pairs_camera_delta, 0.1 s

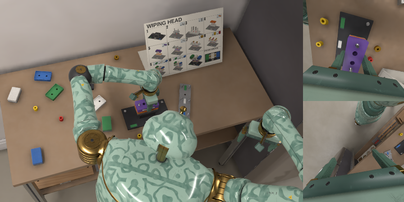R 395 162 1338, -9 50 86, -95 -30 7, 110. L -20 13 1639, -9 50 86, -32 -83 45, 50. Base. Camera 1506, 9 -50 -86

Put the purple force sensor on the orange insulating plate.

R: position x=+0 y=+0 z=+0 | L: position x=+0 y=+2 z=+4 grip=-10 | base forward=+0 left=+0 turn_left=+0.0
